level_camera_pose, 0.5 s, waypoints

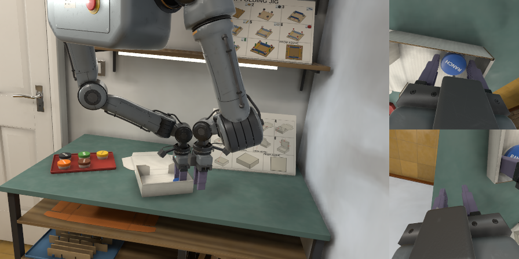R 59 508 982, 0 100 0, -30 0 95, 34. L -14 572 1122, 1 100 0, 31 0 -95, 61. Base. Camera 603, 2 30 96, 100 -8 0
R515627495500600500470500595034 L497643530501600500531500405061 B500500500

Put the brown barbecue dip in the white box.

L488628533501600500531500405068
